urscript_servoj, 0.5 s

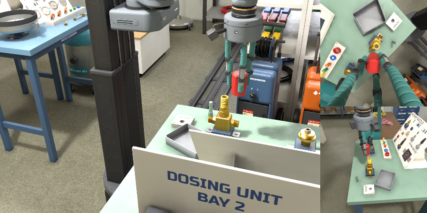R joints 42 -4 45 77 -19 69 -138, 526 -378 173, 0 0 -100, -99 16 0, 41. Torso joints 853. Camera 694 -1343 654, -35 80 -50, 93 37 -5
servoj([0.7389, -0.0762, 0.7775, 1.3422, -0.3260, 1.2017, -2.4028])
rq_move(173)
set_torso([0.853])

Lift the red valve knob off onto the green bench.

servoj([0.6170, -0.0510, 1.0630, 1.1081, -0.3080, 1.1316, -2.0249])
rq_move(191)
